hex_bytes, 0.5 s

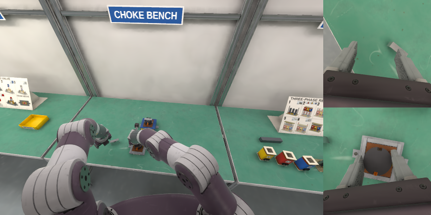R -171 811 496, -11 91 40, 97 1 23, 56. L -388 760 464, -32 90 29, 66 -1 75, 77. Base. Camera 885, 0 69 72, 100 0 0

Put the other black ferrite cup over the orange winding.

7DA8028668008008007D08008008008008008002D0800800800
